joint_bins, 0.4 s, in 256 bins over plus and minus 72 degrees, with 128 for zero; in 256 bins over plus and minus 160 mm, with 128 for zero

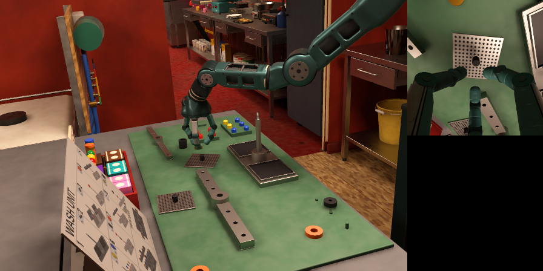R joints 45 42 52 -14 -57 -157, 473 -429 964, 0 1 -100, -43 90 1, 30, tips 0 -23 153, 20 12 152, -20 12 152. Torso joints 811. Base. Camera 970 747 1487, -37 -85 -37, -90 43 -9

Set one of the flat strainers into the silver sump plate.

130 127 128 129 130 126 51 128 128 128 128 128 128 128 128 128 128 128 128 128
